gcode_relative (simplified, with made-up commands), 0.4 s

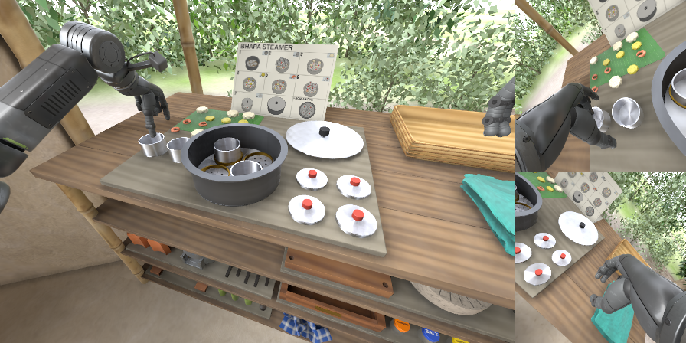R 455 -326 243, -1 0 -100, 100 0 -1, 33, tips 15 23 124, 23 71 125, 7 71 125, -10 40 66, -21 39 59. L 697 312 134, 0 0 -100, -100 -4 1, 60, tips 15 5 124, 15 -98 126, 6 -44 74, -10 -40 66, -22 -39 60. Base. Camera 191 6 382, 77 6 -63, 6 -100 -1

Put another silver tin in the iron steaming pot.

T1 G91 G1 X0.0 Y0.0 Z0.0 A0.0 B0.0 C0.0 S33.3
T2 G91 G1 X29.3 Y58.0 Z-25.9 A0.2 B-0.3 C11.0 S60.2
